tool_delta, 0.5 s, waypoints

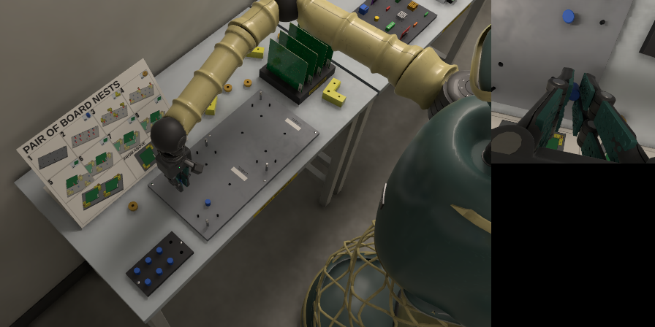R -186 1233 665, -1 100 0, -68 -1 -73, 11. Base. Camera 1317, 0 86 50, 100 0 0

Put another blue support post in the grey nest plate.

R479471548500500501496 B500500500
